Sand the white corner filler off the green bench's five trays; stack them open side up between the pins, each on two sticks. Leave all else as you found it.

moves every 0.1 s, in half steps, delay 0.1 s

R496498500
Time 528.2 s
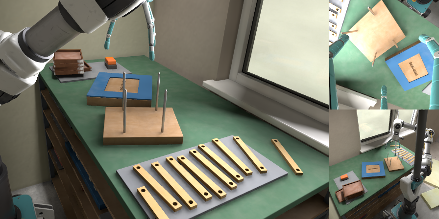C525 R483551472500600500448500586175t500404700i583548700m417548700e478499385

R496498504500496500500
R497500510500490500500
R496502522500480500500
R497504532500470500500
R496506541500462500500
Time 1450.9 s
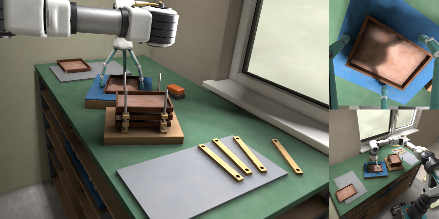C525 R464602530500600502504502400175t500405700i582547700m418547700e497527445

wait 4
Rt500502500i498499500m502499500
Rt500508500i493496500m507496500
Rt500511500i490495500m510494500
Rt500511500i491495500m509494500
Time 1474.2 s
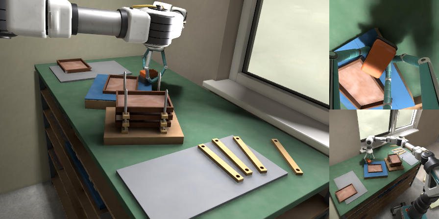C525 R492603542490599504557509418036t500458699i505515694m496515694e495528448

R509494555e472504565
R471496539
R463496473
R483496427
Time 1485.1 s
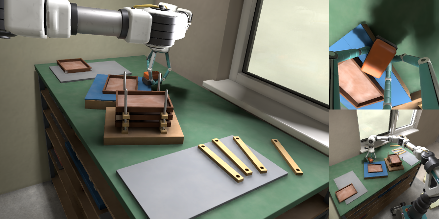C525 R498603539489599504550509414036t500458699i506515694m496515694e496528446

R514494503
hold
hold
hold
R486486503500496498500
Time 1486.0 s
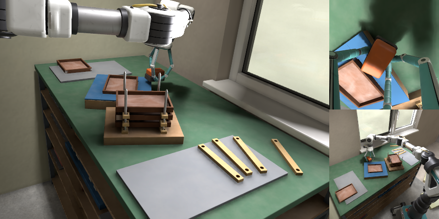C525 R497599542490599503553508415036t500458699i506515694m496515694e495527450

R412480554500458496500
R407488559498458496500
R405492559497456494500
R405496557499456494500
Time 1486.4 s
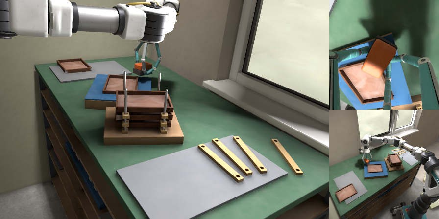C525 R484597551492600500571506430036t500458699i506515694m496515694e490527460

R406500551500456496500
R413508538500460496500
R422518525500464496500e466504543
R439522510500472496500
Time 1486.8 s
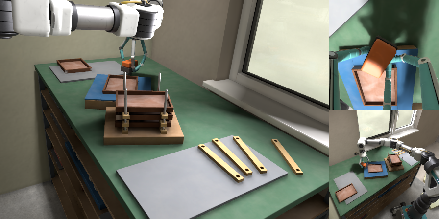C525 R469598559495600497586503449036t500458699i506515694m496515694e482528471

R455522496500480498500
R475514492500488500500
R487508493
hold
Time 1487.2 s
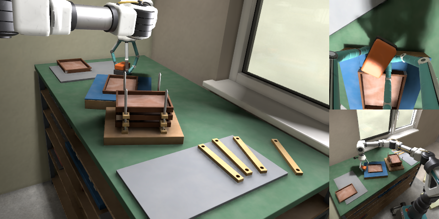C525 R462602560497600496591502460036t500458699i506515694m496515694e480529474

hold
hold
R532496501500508500500
R567496504500516500500
R595494506498522500500
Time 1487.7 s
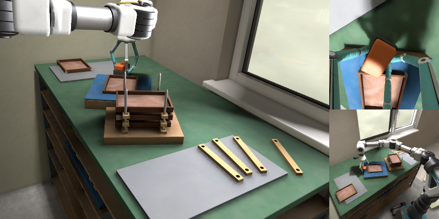C525 R463602560496600496591502459036t500458699i506515694m496515694e480529474

R599494503498522500500
R577494489498516500500
R544496472
R497498468
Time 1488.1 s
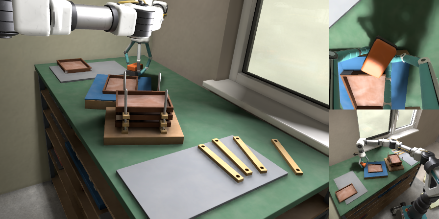C525 R478602561495600495586502449036t500458699i506515694m496515694e480528474

R462500477
R474498502
R504496520i483482490m508480493
R525492510
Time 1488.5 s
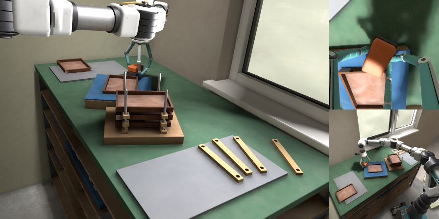C525 R477602558495600496585502448036t500458699i507514694m498515694e482529471

R521494490
R488498475i486481491m511479492
R462500479
R474498502
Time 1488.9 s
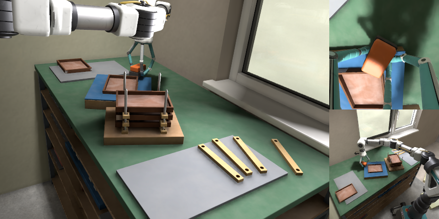C525 R480602558495600495585502448036t500458699i506515694m497515694e482528471

R506496520i483482491m508479493
R527492510
R523494490
R488498475i486481492m510479492
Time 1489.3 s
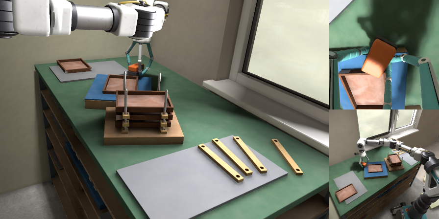C525 R479602560495600495585502448036t500458699i505515694m497515694e481529473

R462500479
R474498504
R506496520i484482491m508479493
R525492510
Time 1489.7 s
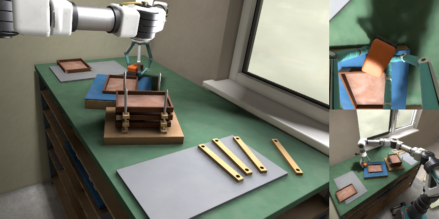C525 R477602558495600495585502448036t500458699i506515694m497515693e482529471

R523494488
R490498475i487481492m510478493
R462500479
R474498504
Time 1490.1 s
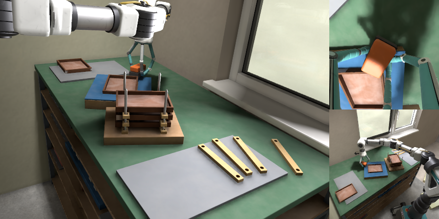C525 R480602558495600495585502448036t500458699i505515694m497515693e482529471

R504496520i484482491m507479494
R525492510
R523492488i486481491m509478492
R490498475
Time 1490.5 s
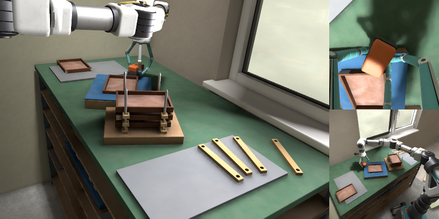C525 R479602560495600495585502448036t500458699i505515694m497515694e481529473

R462500479
R474498504
R504496520i484482491m507478494
R527492510
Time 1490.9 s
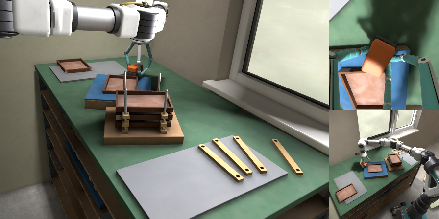C525 R477602558495600495585502448036t500458699i506514694m497515693e482529471

R523494490
R490498475i487481492m510477492
R462500479
R474498504
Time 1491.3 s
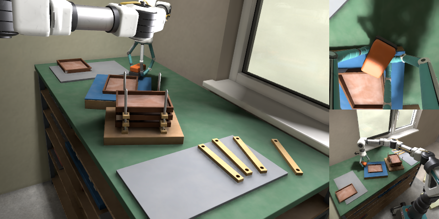C525 R480602558495600495585502448036t500458699i505515694m497515694e482529471

R506496520i485482492m508478493
R525492510
R523492488
R490498475
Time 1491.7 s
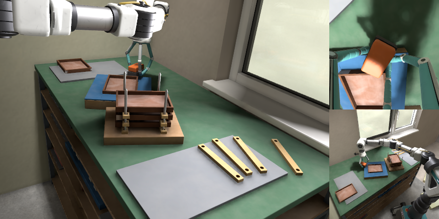C525 R479602560495600495585502448036t500458699i505515694m496515694e481529473

R462500479
R474498504
R504496520
R527492512
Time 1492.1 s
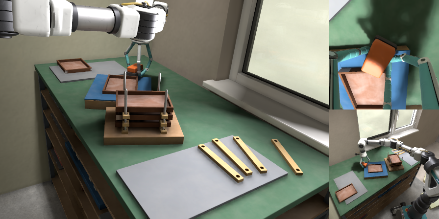C525 R477602558495600495585502448035t500458699i505514694m497515694e482529471

R523494490
R490498475
R458500480
R454498506
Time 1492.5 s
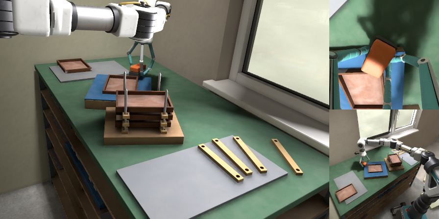C525 R480602558495600495585502448036t500458699i505515694m496515694e482529471

R464496525
R462494525502494500500i487481492m510477492
R447494513502486500500
R431496496504478500500
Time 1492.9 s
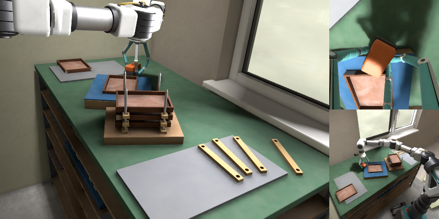C525 R474602561495600495586502448036t500458699i505515694m496515694e480529474

R429494488504476500500
R447494489502482500500
hold
R488496495
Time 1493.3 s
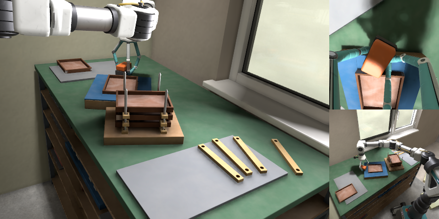C525 R463602560496600497591502459035t500458699i505515694m496515694e480530474

hold
hold
hold
R532496499498510502500
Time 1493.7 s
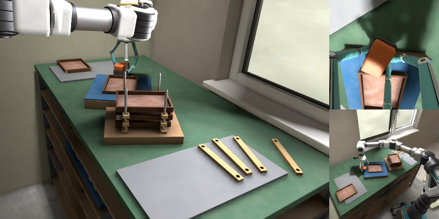C525 R462602560496600496592502460036t500458699i505515694m496515694e480530474

R568496502494518503500
R597494503490524505500
R600494501490524505500
R575494487494518503500
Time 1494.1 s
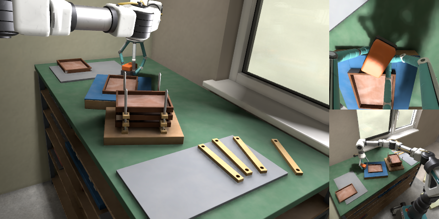C525 R473602560493600493587502452036t500458699i505515694m496515694e479530475

R542496472
R495500470i488481492m509476492
R462502479
R474500502
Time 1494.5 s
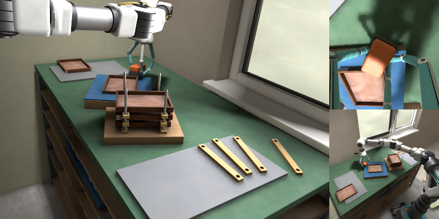C525 R479602558492599492584502446035t500458699i506514694m497514694e480529473

R503494516i485482491m506477493
R527490508
R523492490i487481492m508476493
R488498479
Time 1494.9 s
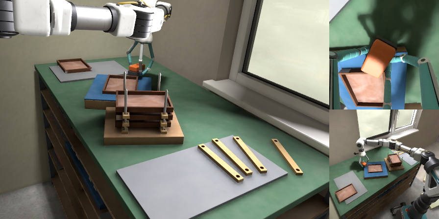C525 R479602559492599492584502446035t500458699i505514694m496515694e479529475

R462502481e509502489
R474500500
R505494514
R525490508
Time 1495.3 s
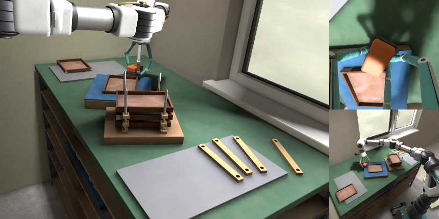C525 R477602558493599492584502446035t500458699i505514694m497514694e481529473

R523492492
R496498480
R470502481
R460500506
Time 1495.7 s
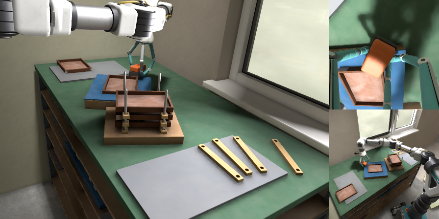C525 R480602558492599492584502446035t500457699i506514694m497514694e480528473

R458498524
R450494523502492498500
R439494510506484497500
R427494494510476495500
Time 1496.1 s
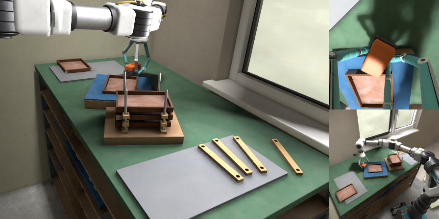C525 R473602561493599492585502448035t500458699i505514694m496514694e478529476

R428494486510476495500
R445496489508482497500
hold
hold
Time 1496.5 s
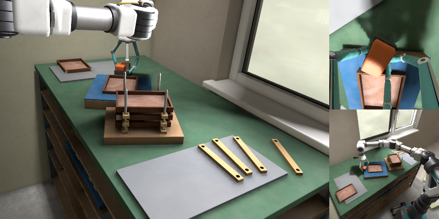C525 R462602560496600496591502459035t500458699i505514694m496514694e480529474

hold
hold
R496496500500492500500
R494496503500486500500
R491496509500474500500
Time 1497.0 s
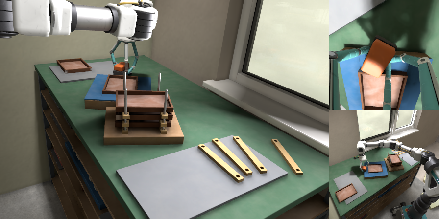C525 R462602560496600496592502460035t500458699i505514694m496514694e480530474

R489496513500466502500m508475492
R487496515500458502500
R485496515500454502500
R485496517500452502500
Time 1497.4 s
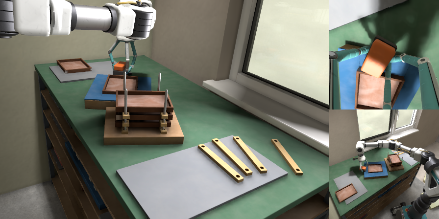C525 R461602562496600496597503477035t500458699i505514694m496514694e478529476

R485496517500452502500
R485496517500452502500
R487496517500452502500
R485496517500452502500
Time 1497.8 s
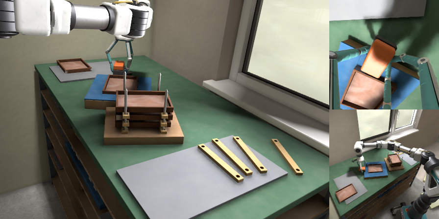C525 R459602565496600494600504504035t500458699i505514694m496514694e474529480

R487496517500452502500
R485496517500454502500
R487496515500458502500
R489496511500466502500
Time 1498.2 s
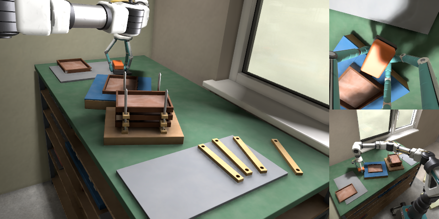C525 R457602568496600493595506531035t500458699i505514694m496514694e470529484

R491496507500474502500
hold
R496496500
hold
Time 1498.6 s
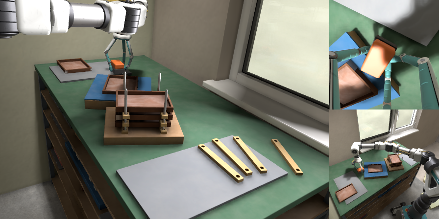C525 R456602570496600492588507546035t500458699i505514694m496514694e468529486

hold
hold
R476494480491490495500
R456494462485480491500
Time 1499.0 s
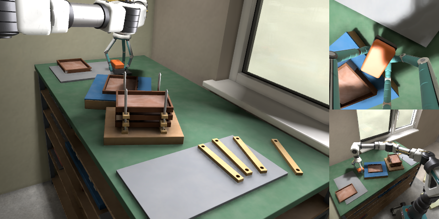C525 R455602570496600492588507547035t500458699i505514694m496514694e468529486

R450494440485480493500i489481492
R468494431
R509498445
R544500472
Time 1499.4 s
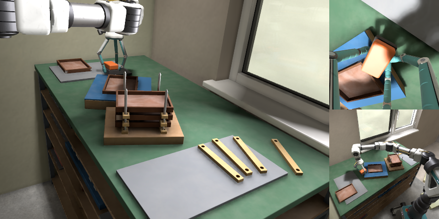C525 R449602561501599485583507555035t500457699i505514694m496514694e469529485

R566506492
R566506502
R514500519
R455492530
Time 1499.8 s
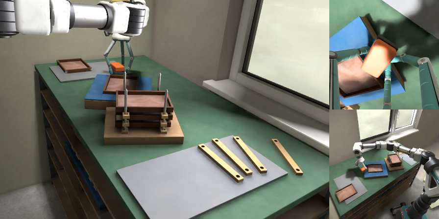C525 R458603560500599485584508554035t500458699i505514694m496514694e472529482

R428490508500498498500
R451490474
R521498464
R569502482
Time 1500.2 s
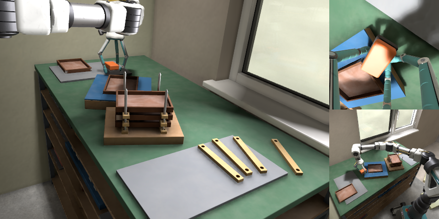C525 R450602561502599485583507555035t500458699i505514694m496514694e469529485

R536502517
R475498530
R439490510
R456490476
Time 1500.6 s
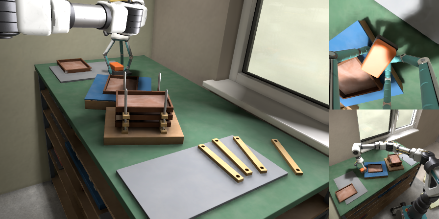C525 R454603563501599485583508555035t500458699i505514694m496514694e470529484

R521496466
R569502482
R536502517
R475498530i490480493
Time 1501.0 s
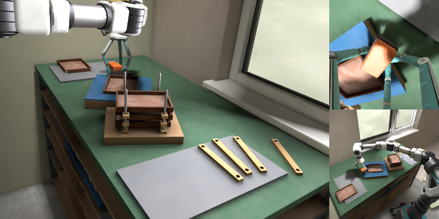C525 R457602560501599485583507555035t500458699i505514694m496514694e472529482

R439490510
R455490474
R521498466
R569504482
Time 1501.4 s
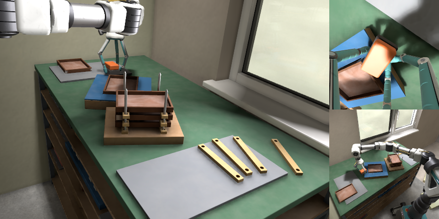C525 R451602561502599485583507555035t500457699i505514694m496514694e469529485

R536502517
R475496530
R439488510
R454490476
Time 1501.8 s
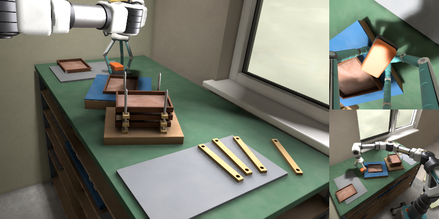C525 R454602563501599485583508555035t500458699i505514694m496514694e470529484

R521498466
R569504482
R536502517
R475496530
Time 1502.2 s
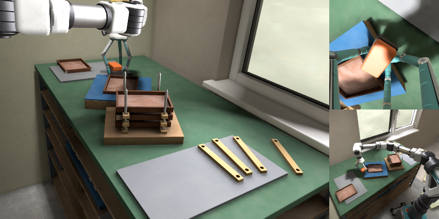C525 R457602560501599485583507555035t500458699i505514694m496514694e472529482

R439490510
R455490474
R521498466
R569502482
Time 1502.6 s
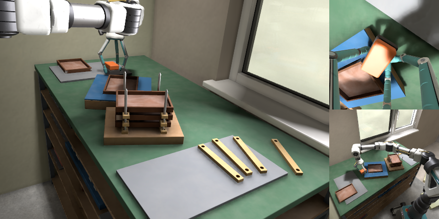C525 R451602561502599485583507555035t500457699i505514694m496514694e469529485

R536500517
R475496530i491479493m509476492
R439490510
R456490476e508496495
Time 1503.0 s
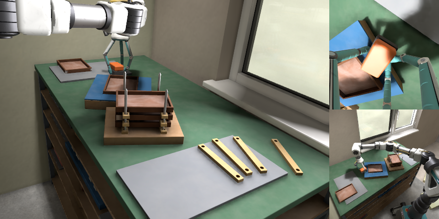C525 R454602563501599485583508555035t500457699i505514694m496514694e470529484

R521498466
R569502482
R536502517
R475498530
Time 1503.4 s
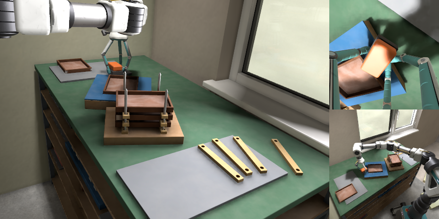C525 R457602560501599485583507555035t500458699i505514694m496514694e472528482

R439490510
R455490474
R521496466
R569502482
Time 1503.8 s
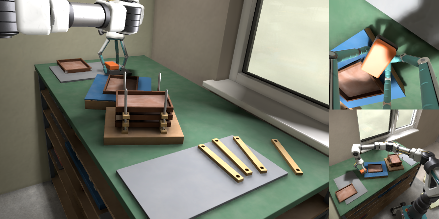C525 R451602561502599485583507555035t500457699i505514694m496514694e469528485

R536502517
R475498530
R439490510
R456490476
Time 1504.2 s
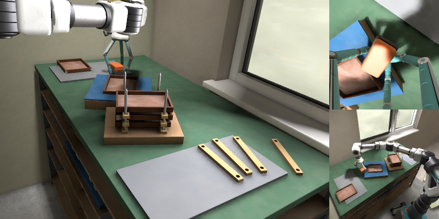C525 R454603563501599485583508555035t500457699i505514694m496514694e470528484

R521496466
R569502482
R536502517
R475498530
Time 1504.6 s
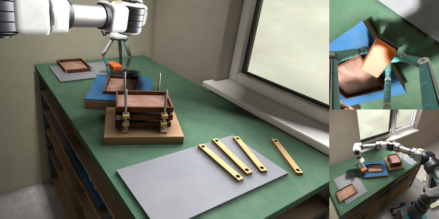C525 R457602560501599485583507555035t500458699i505514694m496514694e472528482

R438490508
R453490474
R521496466
R571502484
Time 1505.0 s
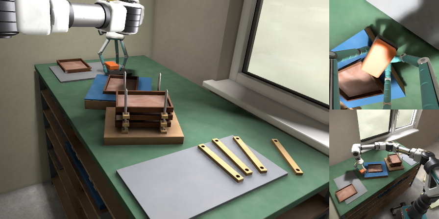C525 R450602561502599485583507555035t500457699i505514694m496514694e469528485

R550502516
R501498528
R465490509
R470490481
